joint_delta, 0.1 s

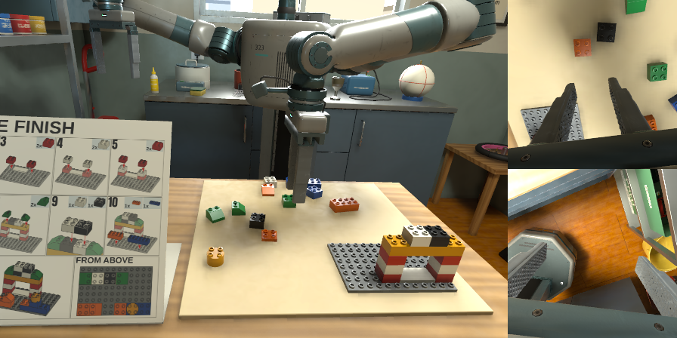R joints 126 63 -106 117 -68 98 -127, 484 -359 271, 0 0 -100, 0 -100 0, 128. L joints 109 42 -115 95 -78 77 -10, 642 277 114, 0 1 -100, -86 -51 -1, 47. Torso joints 634. Base. Camera 1198 438 399, -83 -39 -39, -44 90 5

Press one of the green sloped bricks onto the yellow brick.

L480445508524491475580500 B500500500
